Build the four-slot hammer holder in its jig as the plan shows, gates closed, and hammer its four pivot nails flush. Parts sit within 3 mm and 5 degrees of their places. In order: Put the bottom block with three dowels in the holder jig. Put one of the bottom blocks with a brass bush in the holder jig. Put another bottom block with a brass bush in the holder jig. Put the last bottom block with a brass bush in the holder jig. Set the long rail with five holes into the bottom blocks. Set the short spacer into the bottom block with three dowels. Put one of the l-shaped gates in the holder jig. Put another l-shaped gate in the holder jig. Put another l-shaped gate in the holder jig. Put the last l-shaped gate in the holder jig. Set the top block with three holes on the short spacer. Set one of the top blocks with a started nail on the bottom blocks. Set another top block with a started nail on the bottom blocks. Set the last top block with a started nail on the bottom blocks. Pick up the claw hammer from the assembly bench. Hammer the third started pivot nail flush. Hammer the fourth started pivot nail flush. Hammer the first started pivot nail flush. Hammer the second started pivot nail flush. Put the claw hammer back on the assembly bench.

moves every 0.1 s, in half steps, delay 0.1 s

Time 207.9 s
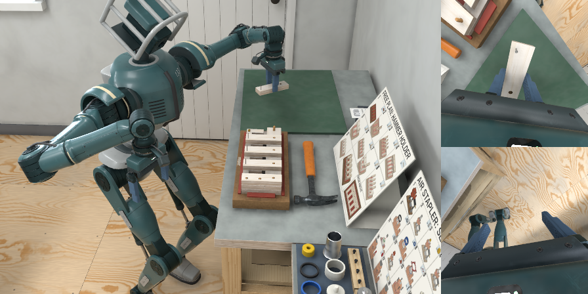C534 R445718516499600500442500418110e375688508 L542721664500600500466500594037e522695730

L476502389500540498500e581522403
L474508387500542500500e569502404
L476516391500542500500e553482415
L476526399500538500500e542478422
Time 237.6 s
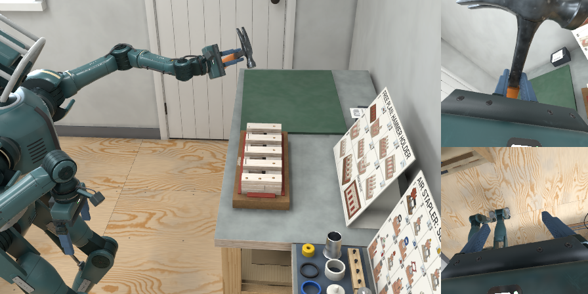C534 R404718470500600500490500401110e348687430 L513684651591497541520590461023e405685672

L514830531605500544500e530604462
L516642501549502519500e528548464
L522398471465502490500e506468496
L516212463414500465500e491410515
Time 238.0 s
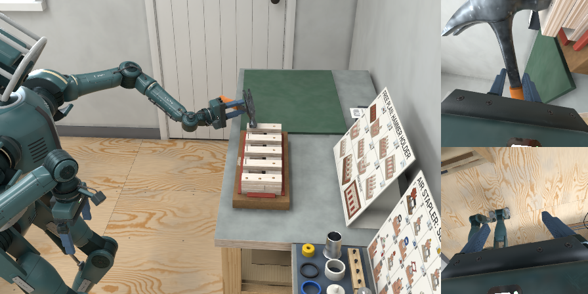C534 R405718471499600500490499401110e348687430 L518723655592497540505600498024e407698669

L486148469395500454500e487396511
L465318490445502475500e481448517
L471594518531500510500e479528525
L498810536592498541500e495584510
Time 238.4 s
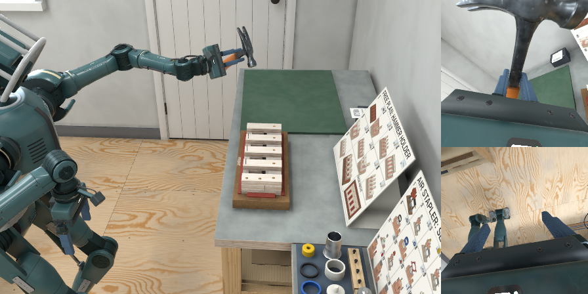C534 R404718471500600500490500401110e348687430 L514681651591497541522588458022e405685672

L512846533607500546500e528604468
L515694509564502526500
L521440475480502493500
Re500500500 L523306453441502483500e500434504
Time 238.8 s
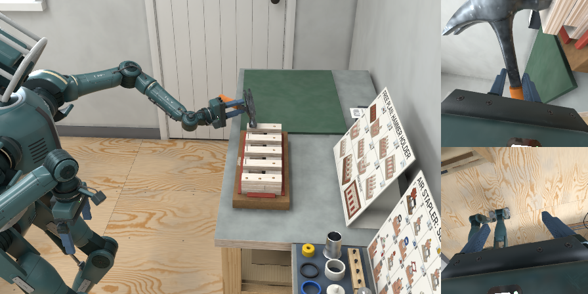C534 R405718471499600500490500401110e348687430 L516731657592496539501600508032e407701669

L511328439458502500500e502426498
L497424442483504515500
L496484470
L502496492498502502500
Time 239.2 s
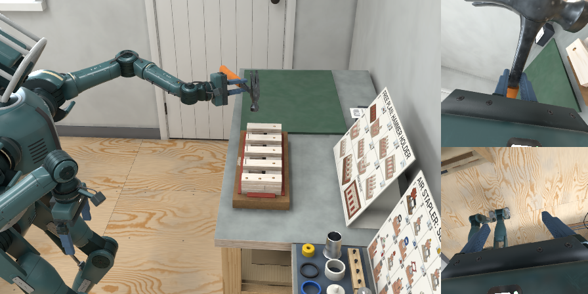C534 R405718471499600500490500401110e348688430 L518704645592508538499598482023e408690668

L498494500
hold
L493460486489498491500
L486390459469496476500
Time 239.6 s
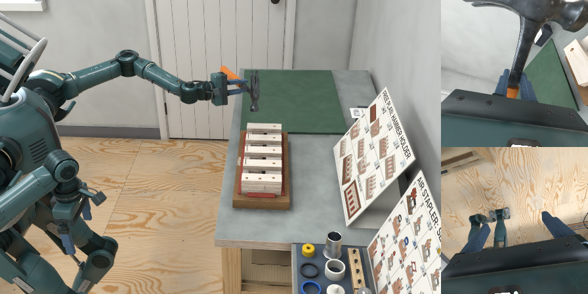C534 R405718471499600500490500401110e348688430 L518702644592508538500598480022e408689668

L476328431452494461500e515454473
L469304420446494457500
L471408444477496475500
L478614493540498508500e497536512
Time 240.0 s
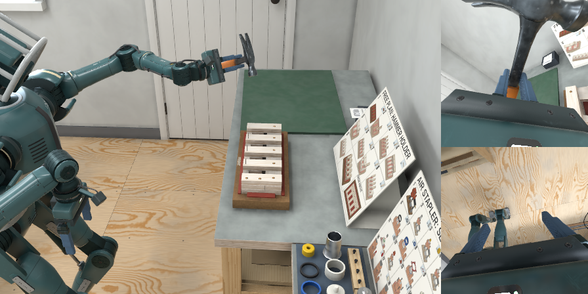C534 R405718471499600500490500401110e348687430 L514670631591498541523584452022e411682663

L494794530592498537500e493586524
L510864541611498550500e513614489
L517728519570500532500e522578469
L525452485484502493500e509490487
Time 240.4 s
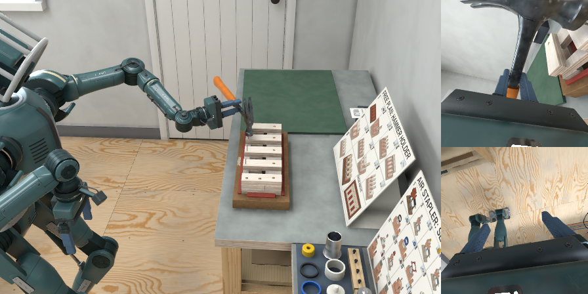C534 R405718471499600500490499401110e348688430 L513724636592494539503600509028e412696663

L518236469422500468500e498412502
L488148469395500456500e490386503
L465270486428502468500
L469544512512502503500
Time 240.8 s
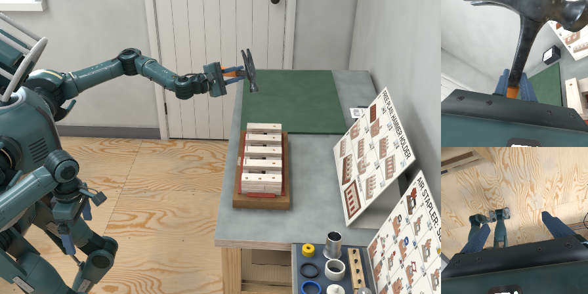C534 R405718471499600500490500401110e348687430 L512672630591496541524586455023e412682662

L494778534584498537500e491586527
L512864539611498550500e511608489
L517724517574500530500e522570467
L523454485486500493500e511486485
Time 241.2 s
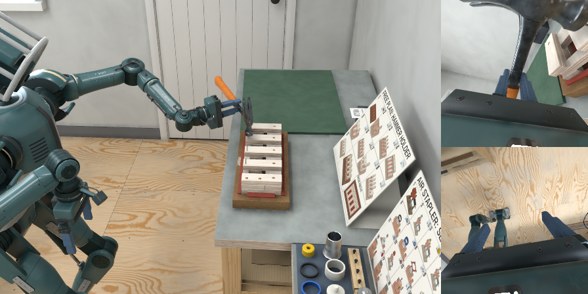C534 R405718471499600500490500401110e348687430 L513724637592495539502600509028e412696663

L518250465424502470500e498418502
L492148468395500456500e492390502
L465268484430502468500e488432507
L469536512512500503500e483514527
